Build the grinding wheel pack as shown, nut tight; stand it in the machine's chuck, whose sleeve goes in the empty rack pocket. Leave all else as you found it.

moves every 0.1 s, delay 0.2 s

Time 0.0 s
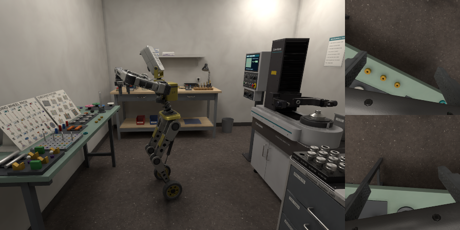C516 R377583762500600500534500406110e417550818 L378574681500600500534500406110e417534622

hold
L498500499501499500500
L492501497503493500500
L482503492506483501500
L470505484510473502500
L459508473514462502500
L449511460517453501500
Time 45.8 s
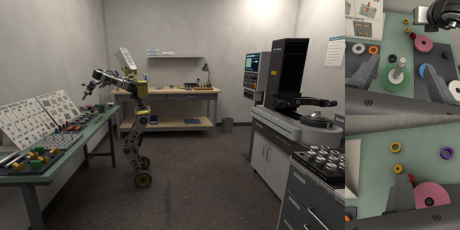C516 R251598766442581490484500599000e313539836 L309561746424564507509501600071e335526672

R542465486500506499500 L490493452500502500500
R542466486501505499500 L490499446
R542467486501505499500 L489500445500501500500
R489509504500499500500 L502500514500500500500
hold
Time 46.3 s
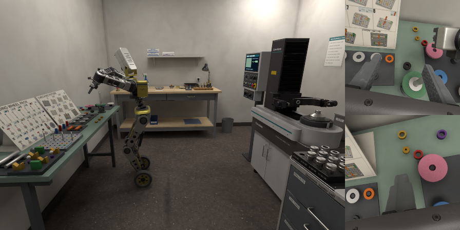C516 R274579758441580496493500600000e316526832 L304556721424564509512500599067e349534646

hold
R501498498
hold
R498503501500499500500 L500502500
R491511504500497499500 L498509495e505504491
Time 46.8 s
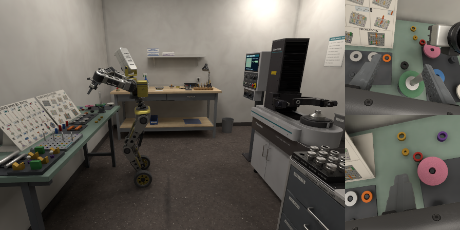C516 R266585761441580494490500600000e315531834 L306556731424564509512500599067e342530655

R486519504501493498529e499509505 L497517483
R477530505501488497500e498515508 L495527471500501500500
R471540508501485496540 L493535465500502500500
R468544510502483496500 L493538462500502500500
R468544509502483496500 L493538461500502500500
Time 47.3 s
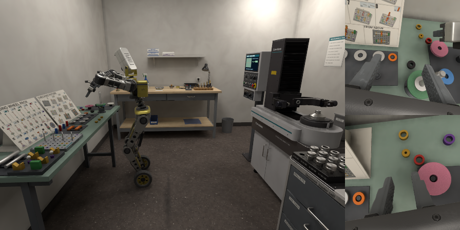C516 R257598764446583486475500597052e314537837 L304567720424565510514500599067e349539643

R468543509501483496500 L493538460501502500500
R471539509501485496500 L493539460501502500500
R478529507501488498500 L493539461500502500500
R486518503501492499500 L493538461
R494508501 L494538461500502501500
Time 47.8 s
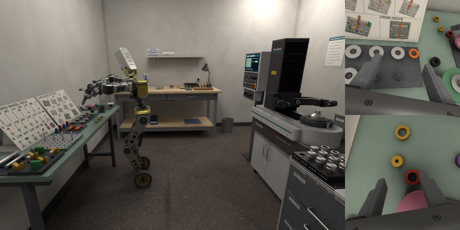C516 R241619769458587475448500585052e310551835 L299590697425565514518500598067e372556627

L494539460
L493539460500502500500
R500500501 L493537462
L494534465501501500500
L495529471
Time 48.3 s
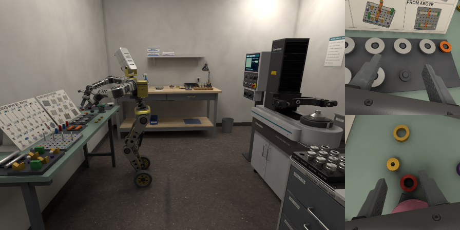C516 R240621769459587475446499584052e310553834 L295610677425564516521500598067e391561623

L497518482500501500500
L498509491
hold
hold
hold
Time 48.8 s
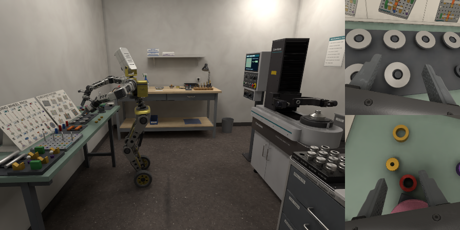C516 R240621769459587475447499585052e310553834 L294617670425564517522499598067e394562623

hold
R499506501 L499505500
R499512502 L499512501e494500500
R498521503499500499500 L499521501499501500500
R498525503 L498523500
R499522502 L499521500
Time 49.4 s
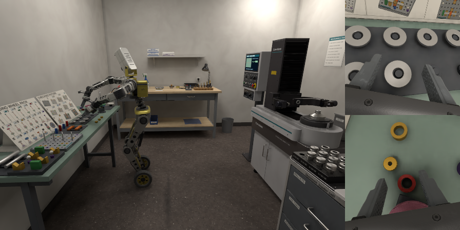C516 R240625770459588474447500585052e310555834 L293622670425564517522500597067e392562623

R500514500 L499513500
R500507500
L500501500
R500500500
R500499500500500500460 L501500499500500500460
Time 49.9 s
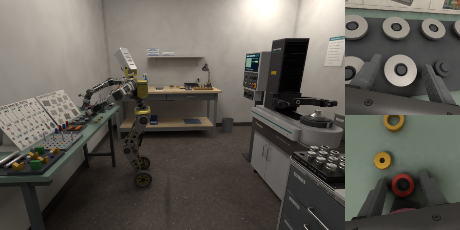C516 R240632770460588474447501585052e309559833 L293628670425564517523500597067e390565624

R500499500500500500460 L500500499500500500460
R500500500500500500462 L500500500500500500460
R500500500 L500500500500500500490
L500500500500500500490
L500500500500500500490
hold
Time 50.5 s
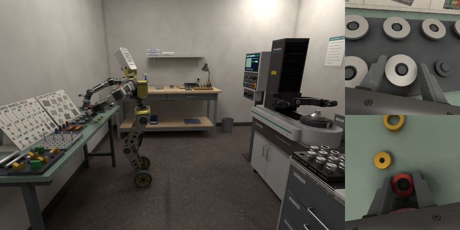C516 R240632770460588474447501584033e309559833 L293628670425564517523500597050e390565624

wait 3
R500495500
R501489500e499491501
R506479498500501500500
R514470495500502500500
R523463492500504500500
R531460490500506500500
R535460489500506500500
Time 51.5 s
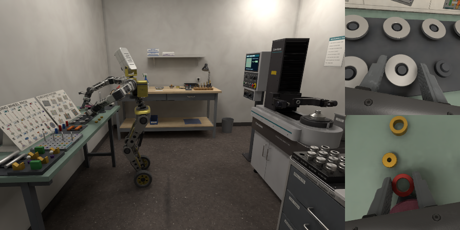C516 R244622769459587475448500586033e311551836 L293628670425564517523500597050e390565624

R536460488500506499500
R536460488500506499500e506473500
R536460488500506499500
R537460488501506499500
R537459487500506499500
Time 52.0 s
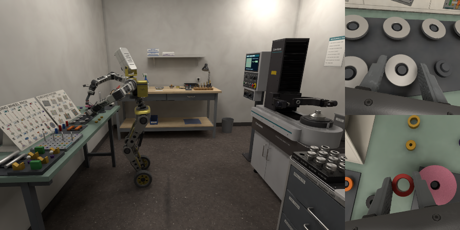C516 R264598762456587480459501591033e315537839 L293628670425564517523500597050e390564624

R537459487500506499500
R537460488500506499500
R538463487500506499500e509471488
R539467486500506500500
R541477486501506500500
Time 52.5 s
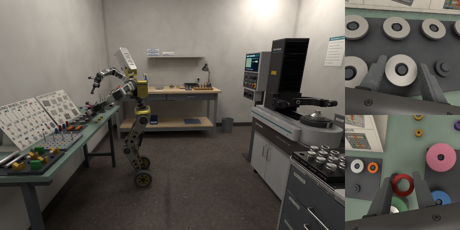C516 R284577755454587484470501595033e319524835 L293628670425564517523500597050e390565624

R541489487501506499500
R531499490500504499500
R518504493
R507505497500501499500
hold
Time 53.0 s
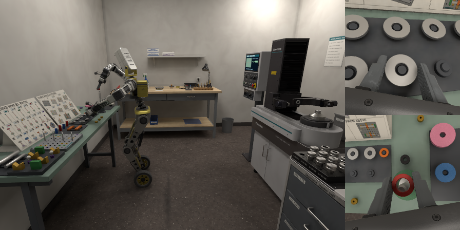C516 R301571749453587489478501598033e321515827 L293628670425564517523500597050e390565624

hold
R500500500
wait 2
R500503500
R500507499
R499513499
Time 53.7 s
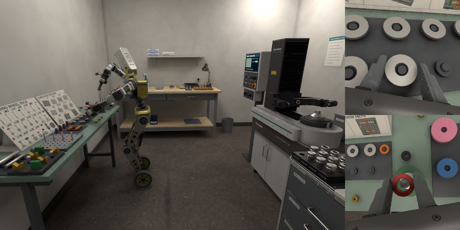C516 R302572749453588489479501598033e320515826 L293628670425564517523500597050e390565624

R499520500500500501500
R500529500
R500537500
R500544500e489515492
R500548500e488518490
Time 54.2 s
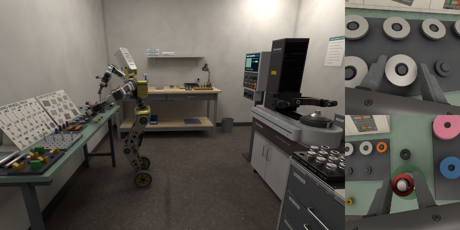C516 R301587749453587489479501598033e317520824 L293628670425564517523500597050e390565624

R500545500e488520489
R500539500e489519490
R501526500
R500514500500500500517
R500506500
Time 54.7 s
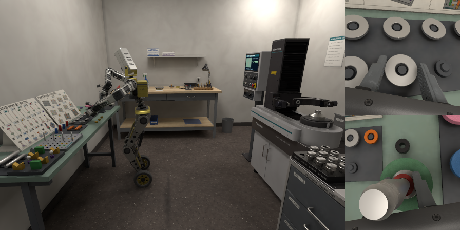C516 R301607749453587489479501598035e311529819 L293628670425564517523500597050e390565624

hold
hold
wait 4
R507496502 L500496500
R513490504 L500490501
R517479505499499501500 L501476503500499500500
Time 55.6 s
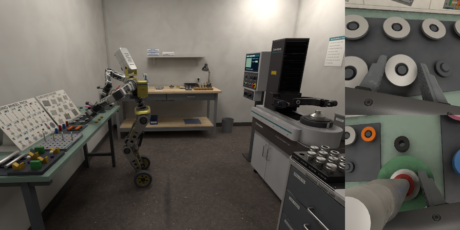C516 R302607749453588489479501598050e311530819 L293628670425564517523500597050e390564624

R517468504499498502500 L501464506
R510456503499498503500e515474512 L501454509500499500500
R502448501499497504513e519472516 L501449512500498500500
R498444500499497504500e520476519 L501447515500498500500
R496445501499497504518e519482520 L501447516500498500500
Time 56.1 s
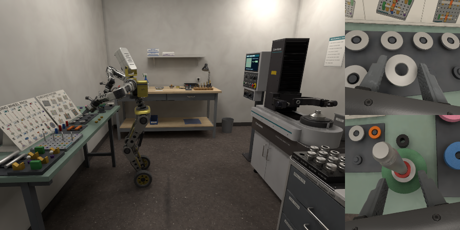C516 R308588751449585486475501597058e317519824 L294608673425564516520500598050e392560623

R489453505498497505500e516489523 L501446515500498500500
R480465510498496505514 L501446515500498500500
R467480518498496504500 L501446516500497500500
R456492523499497505513 L501449517e479483504
R453502526499497505500 L501458523500498500500e475479506
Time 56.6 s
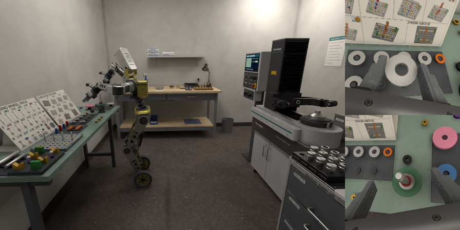C516 R300567755444580480469502595090e325516838 L295579682424564512516500599050e386554624

R455509525498497505500 L502470531500498500500e467481510
R460521522498497505500 L504486542500497500500e458483515
R466532518498497505500 L504498551e451484521
R471541515498496505500 L504503554500498501500e447483529
R473545514498496505504 L505504555500498501500e446484536
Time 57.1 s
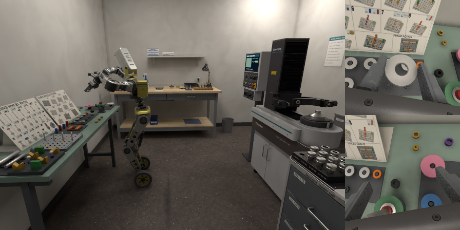C516 R278574767438574474463502593103e326530852 L297566700424564509512500599050e367544631

R474547514498497505500 L506504555500498500500e448482543
R474547514498497505497 L506505555500498500500e452482548
R475547514498497505500 L505505555500498500500
R475546514498497505500 L505505555501498500500
R479539511499497504500e499519503 L505505551501498500500
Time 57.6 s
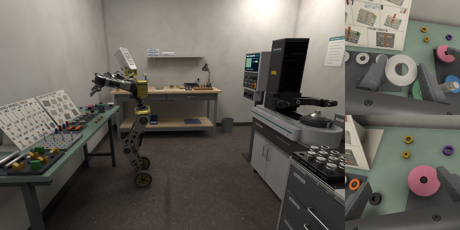C516 R263599775434568468457501590104e326545858 L300568730423564506508501600050e341535655

R484530508499498503500e498513500 L505506545
R491517504499499502500 L504506530500499500500
R496507501 L502506515
L501504506
hold
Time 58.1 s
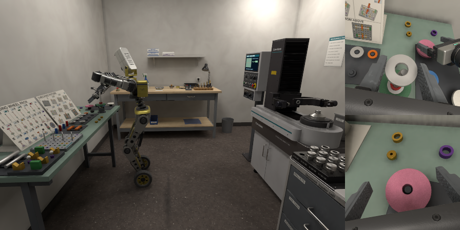C516 R256612780432564465454500589104e325552858 L302571749423564504505500600050e330532677

hold
R500500500
R500501500 L500501499
R500506500 L499503499
R501512500500499500500 L499506499
R501520500 L499513500
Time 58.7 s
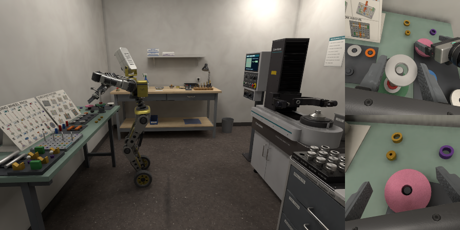C516 R256613779432564465454500589104e325553858 L302572750423564504505500600050e330533677

R500524501 L500521500
R500521501 L500530500
R500514500 L500537499
R500506500 L500544500e494520505
R500502500500500500460 L500546500
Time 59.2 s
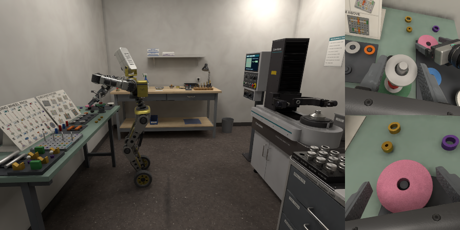C516 R256623780432564464454500589104e324559857 L302583749423564504505500600050e328540678

R500500500500500500460 L501539500
R500500500500500500460 L501529499
R500500500500500500490 L500517500
R500500500500500500490 L500507500500500499518
R500500500500500500490 L500502500
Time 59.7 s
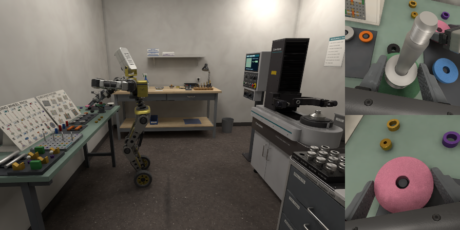C516 R256624780432564464454500589089e324559857 L302603749423564504505500600050e325550680

hold
L500500500
hold
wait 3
R500495500 L507496499
R501489499e500492501 L514490499
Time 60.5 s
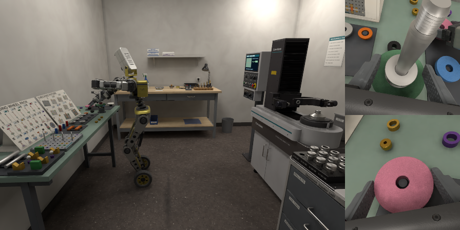C516 R256624780432564464454500589089e324559857 L302604749423564504505500600068e325550680

R506477498500502500500e502486502 L518479499500501501500e501497501
R511467497500505500500e503484503 L518468499500503501500e504480499
R519459495500508500500e504483503 L512457499500504500500e507469492
R525455493500510501500e502482500 L504448499500505500500e511468485
R529454492500511500500 L501445499500506499500e513473481
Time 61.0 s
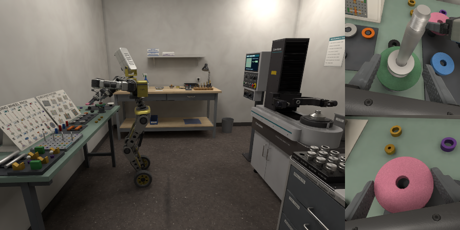C516 R261610778430564469460500592089e326552859 L309590749423564507509500600068e327542678

R529453491500511500500 L500445498499507500500e515473481
R530453491500512500500 L499447497500507500500
R530454491500512500500 L498451492500506500500
R530455490500512500500 L496464479500506500500
R530457488500512500500e490468472 L494479466500507500500
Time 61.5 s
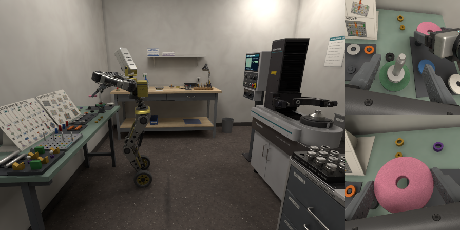C516 R275588774425564482477500597089e323541854 L309564748425564515520500598068e335529668

R531466481500512500500e488464461 L493492454500507500500
R531476473500512500500 L492497448500506500503
R532488465500512500500 L492500446500506500500
R532496460500512500500e493467426 L492501446500507500495
R528501463500510500500e506463432 L492502446500507500500
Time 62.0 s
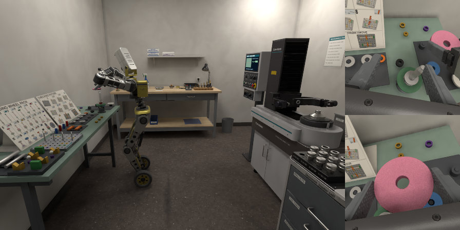C516 R293570762423564501501500600089e316524831 L305556723428564525532500595071e353539640

R522503471500507500500e513468447 L493503447500506500500
R513505484499504500500e509483470 L493513452500506500500
R504505494 L493524457499506500500
L494534462499507500500
R500500500 L495540464500507500500
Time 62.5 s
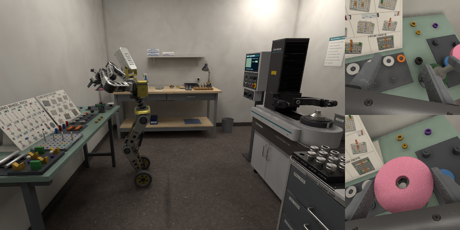C516 R303572750424564510513501599089e319512808 L302560699431564533543500590066e380552625

L495543465500506500500
L495543465500506500500
L495542465500507500500
L496542465499507500500
L496543465499506500500
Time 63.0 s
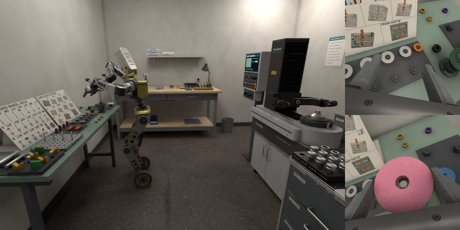C516 R302572750424564509513501599089e319512808 L298584678436564542555500584066e398557623

L495543465500506500500
L495542465500507501500
R500500500 L496542466499507501500
L496538469499506500500
L497532474499505500500
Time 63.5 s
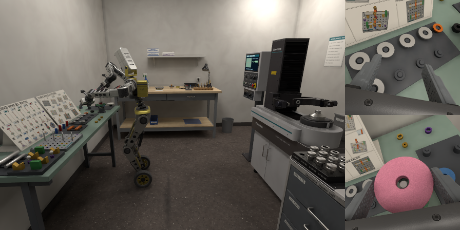C516 R302572750424564509513501599089e319512808 L296606659441564549564500577066e399560623

L498520483499503500500
L499510492500502500500
hold
hold
hold
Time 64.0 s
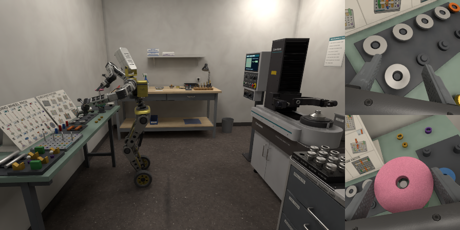C516 R302572750424564509513501599089e319512808 L295616651444564552568500573066e395563623

L500500500
R500500500 L500501500
R500502500 L500506500
R499506500501500500500 L500512501
R499513500 L500520501
R499520500 L499525500e493502500
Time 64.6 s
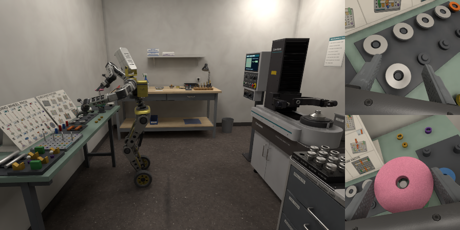C516 R302574750424564510513500599089e319513807 L295619651444564552568500573066e395564623

R499529500 L500521500e494503501
R500536500 L499512500
R501543500 L501508500
R500545500 L500503500499499500460
R500537500 L500500500499499500460
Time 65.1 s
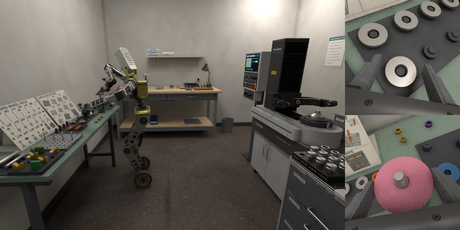C516 R302588750424564510513500599089e314521800 L294627652444564552568500573066e392566624

R501525501e496513490 L500499500500500500460
R501514501e499506494 L500499500500500500490
R500506500500500500517 L500500500500500500490
R500501500 L500500500500500500490
hold
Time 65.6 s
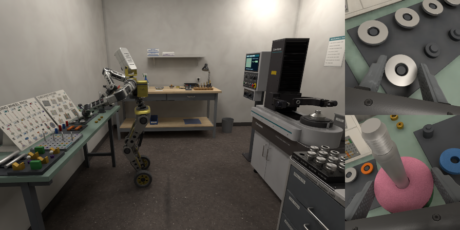C516 R302603750424564510513500599105e311528795 L294628652444565551568501574051e393566623

hold
hold
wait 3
R506496499 L500495500
R512491499 L501489501
R511483499500499499500 L501478506500499500500
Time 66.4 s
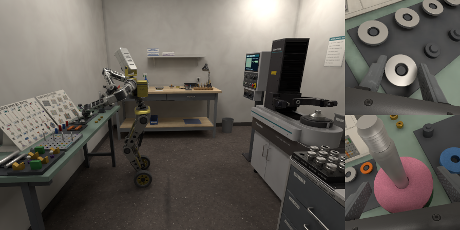C516 R302602750424564510513500599106e312528795 L294628652444565552568500573051e393566623

R502476499500498499500 L501469514500497500500
R483470501500497499500 L501463525500494500500
R468466503500496499489 L501461533500493500500
R460464504500495499500 L501460537500492500500
R458463504500494498487e510487541 L502460538501492500500
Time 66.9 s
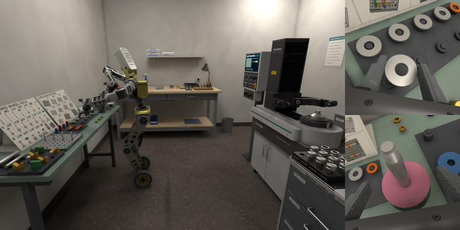C516 R301591749424565507509500600106e314521805 L295613659441565548563501577051e397561623

R458463503500494498500 L502460537501491500500
R459465504500494499488 L502460537501491500500
R459474504501494499500 L502460538500491500500
R458486504501495499487 L502460538500491500500e474494501
R459506503500495499500 L501460537501491500500e466492502
